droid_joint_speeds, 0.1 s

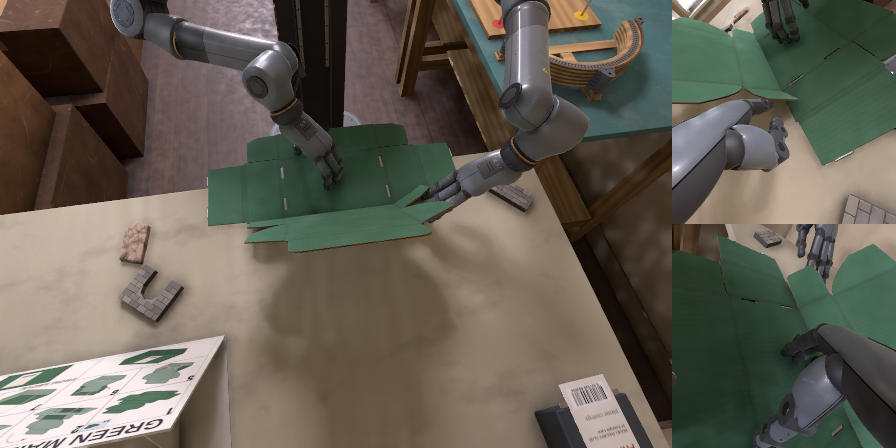R joints 13 42 -45 120 28 -61 16, 469 -78 821, -1 -3 -100, 74 67 -3, 93, tips 17 -8 123, 29 101 125, 6 102 125, -18 102 121. L joints 46 38 -37 69 80 -80 -64, 627 215 847, -1 17 -99, -4 98 17, 49, tips 35 -81 93, 33 -139 102, 6 -154 100, -22 -144 97. Torso joints 678. Base. Camera 986 -140 1520, -45 9 -89, 19 98 1

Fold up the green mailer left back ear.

[0.01, -0.01, -0.01, 0.00, -0.02, -0.02, 0.01, 0.03, 0.000, 0.000, 0.000, 0.000, 0.000, 0.000, 0.000, 0.000, 0.000, 0.000, 0.000, 0.000, -0.30, 0.24, 0.10, 0.88, -0.03, -0.07, 0.52, 0.50, 0.000, 0.000, 0.000, 0.000, 0.000, 0.000, 0.000, 0.000, 0.000, 0.000, 0.000, 0.000, 0.000, 0.000, 0.000, 0.00]
